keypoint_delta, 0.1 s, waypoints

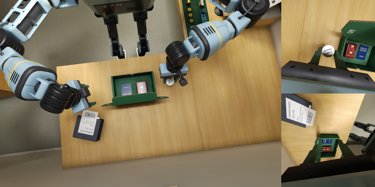R -216 720 87, 18 97 16, -42 -7 91, 65. L 136 817 172, 2 96 -27, -99 -1 -13, 40. Base. Camera 1827, 0 99 13, 100 0 0

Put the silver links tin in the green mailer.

R512507458500501505533488515 L422507500504501503495501502 B500500500
